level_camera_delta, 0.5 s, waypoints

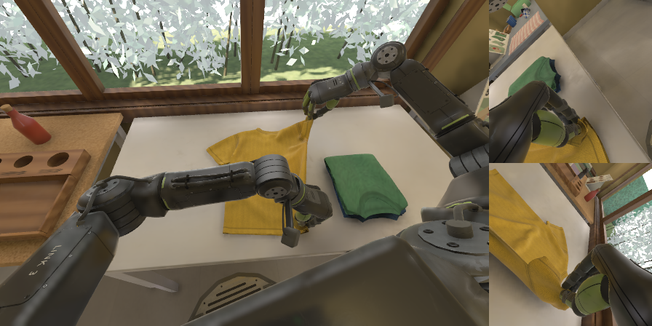R 205 393 489, -15 97 21, -99 -14 -6, 0, tips 15 33 124, 17 47 124, 4 45 124, -13 47 122, -27 49 109. L 158 488 186, 1 100 -1, -100 1 -4, 0, tips 15 -37 125, 21 -52 126, 5 -52 126, -12 -48 122, -28 -49 109. Base. Head -20 52. Camera 547, 0 79 61, 100 0 0

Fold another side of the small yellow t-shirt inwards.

R470470501499501494500t503517495i502490495m500497498r500500500l500501500 L491488499500503500500t505463480i498521490m500510495r500500500l500500500 B500499500
